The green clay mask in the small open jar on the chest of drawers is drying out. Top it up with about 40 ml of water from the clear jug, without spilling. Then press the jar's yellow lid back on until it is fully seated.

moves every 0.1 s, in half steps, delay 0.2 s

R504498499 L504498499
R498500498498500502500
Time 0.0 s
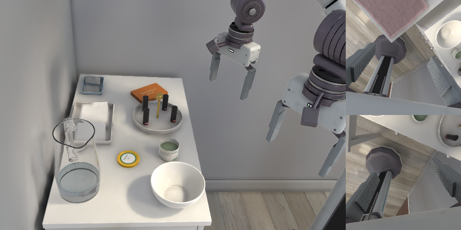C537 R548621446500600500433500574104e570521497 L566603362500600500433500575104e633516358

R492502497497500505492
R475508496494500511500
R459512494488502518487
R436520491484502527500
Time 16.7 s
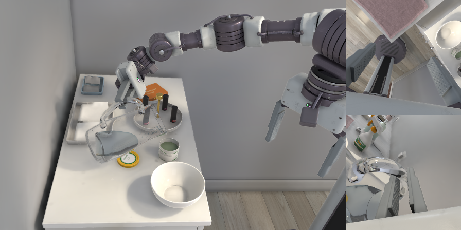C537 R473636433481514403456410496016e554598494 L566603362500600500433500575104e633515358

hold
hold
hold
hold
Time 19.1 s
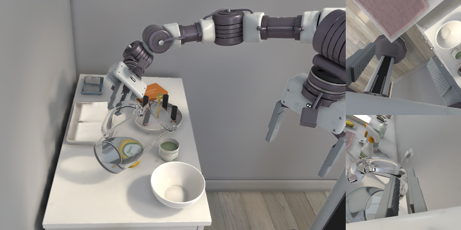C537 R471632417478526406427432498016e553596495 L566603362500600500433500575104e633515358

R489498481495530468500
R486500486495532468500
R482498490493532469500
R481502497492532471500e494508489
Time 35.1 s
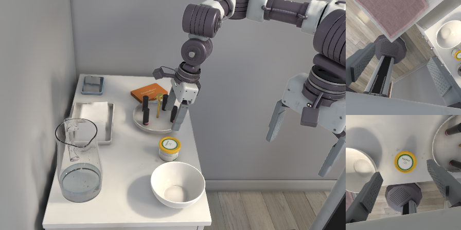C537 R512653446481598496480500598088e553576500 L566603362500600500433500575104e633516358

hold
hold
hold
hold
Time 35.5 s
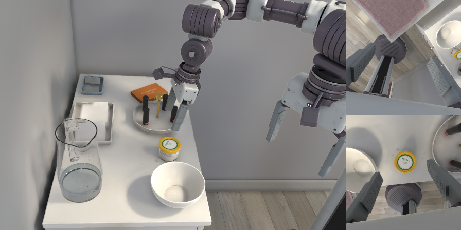C537 R512653446481598496480500598088e553576500 L566603362500600500433500575104e633516358

hold
hold
hold
hold
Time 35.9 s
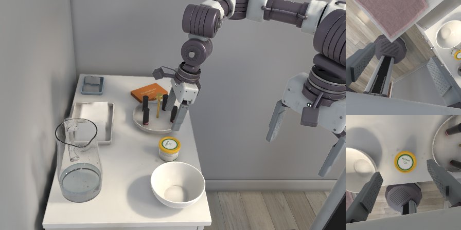C537 R512653446481598496480500598088e553576500 L566603362500600500433500575104e633516358

hold
hold
hold
hold
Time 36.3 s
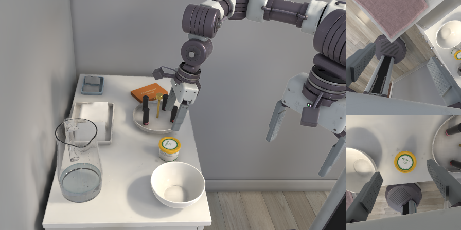C537 R512653446481598496480500598088e553576500 L566603362500600500433500575104e633516358

hold
hold
hold
hold
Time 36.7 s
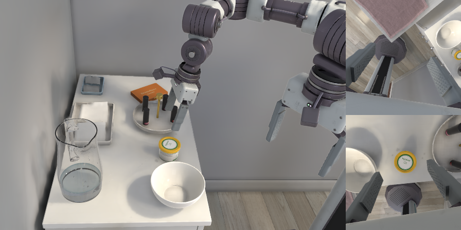C537 R512653446481598496480500598088e553576500 L566603362500600500433500575104e633516358

done
